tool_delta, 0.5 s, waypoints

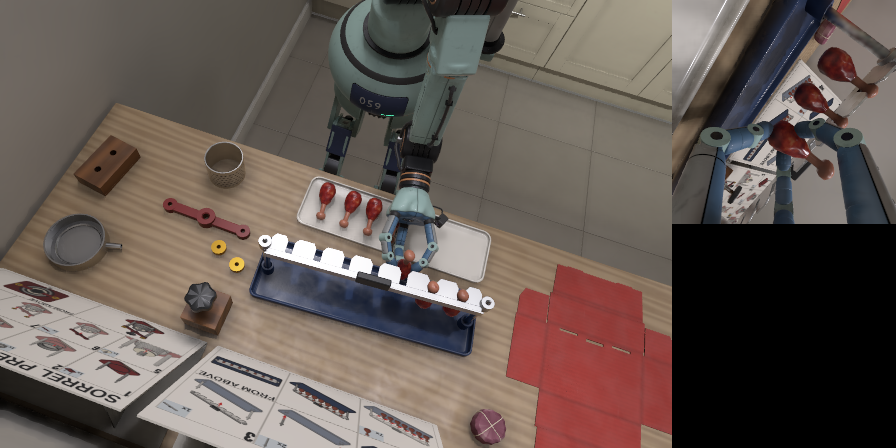R 197 828 337, -16 25 -96, 5 -96 -26, 28, tips 0 -22 144, 19 11 144, -19 11 144. Base. Camera 910, 8 89 45, 100 -9 0

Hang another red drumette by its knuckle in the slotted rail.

R499501506503500500485t500528484i466481475m534481475 B500500500
